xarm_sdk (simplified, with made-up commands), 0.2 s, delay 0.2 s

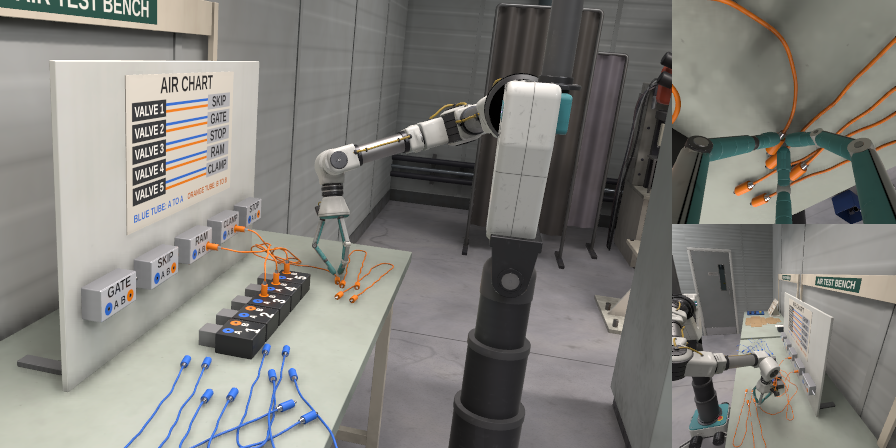R 422 -401 29, -21 23 -95, -95 -28 14, 7, tips 0 -12 198, 8 4 197, -8 4 197. Base. Camera 81 1217 607, 21 -94 -26, -97 -24 7
arm.set_servo_cartesian([422.0, -400.7, 28.6, 171.8, 16.2, -75.8])
arm.set_gripper_position(33)
arm.move_thumb(0.0, -11.8, 197.8)
arm.move_index(7.8, 4.3, 197.3)
arm.move_middle(-7.8, 4.1, 197.1)
base.move(0.0, 0.0, 0.0)

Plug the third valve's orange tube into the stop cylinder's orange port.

arm.set_servo_cartesian([421.8, -400.0, 14.1, 171.9, 16.0, -75.8])
arm.set_gripper_position(91)
arm.move_thumb(0.0, -15.9, 199.3)
arm.move_index(13.8, 8.4, 199.5)
arm.move_middle(-14.0, 7.5, 199.3)
